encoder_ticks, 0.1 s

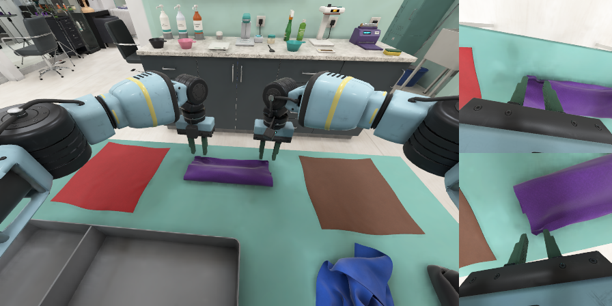R joints 124 20 -102 70 -77 86 -124, 591 -130 860, -13 1 -99, 15 99 -1, 32. L joints 121 12 -97 56 100 -91 34, 617 106 859, -14 1 -99, -16 -99 2, 31. Torso joints 362. Base. Head 0 46. Camera 210 0 1265, 70 0 -72, 0 -100 0
3458,2281,891,2842,1172,3025,642,32,3421,2188,945,2685,3180,1016,2435,31,362,0,0,2048,2047,2570

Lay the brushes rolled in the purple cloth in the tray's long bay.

3483,2292,885,2898,1154,3004,775,38,3445,2215,939,2765,3173,1043,2400,37,363,0,0,2048,2047,2570
